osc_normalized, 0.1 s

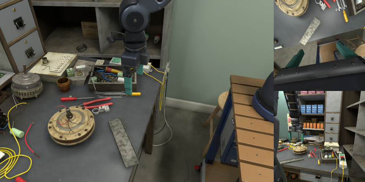R 682 109 245, 0 0 -100, -4 -100 0, 110. Camera 519 662 674, 21 -74 -64, -96 -27 0

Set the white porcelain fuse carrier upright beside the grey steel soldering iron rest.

[0.112, -0.088, -0.026, 0.000, 0.001, -0.060, -1.00]
